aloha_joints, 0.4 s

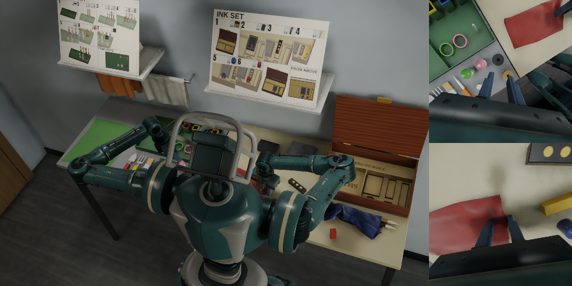R joints 77 18 -106 103 72 -70 102, 367 -7 14, 2 6 -100, -21 -98 -6, 31. L joints 98 98 -98 131 95 -77 -12, 316 347 181, 14 -22 -97, -71 -71 6, 28. Torso joints 430. Base. Camera -568 -419 1512, 56 36 -75, 39 -91 -15
[1.709, 1.718, -1.710, 2.292, 1.664, -1.345, -0.214, 0.26, 1.336, 0.315, -1.847, 1.797, 1.249, -1.227, 1.774, 0.28, 0.430, 0.000, 0.000, 0.000]

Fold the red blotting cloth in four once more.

[1.709, 1.717, -1.709, 2.291, 1.665, -1.346, -0.214, 0.26, 1.331, 0.303, -1.845, 1.777, 1.255, -1.226, 1.765, 0.17, 0.430, 0.000, 0.000, 0.000]
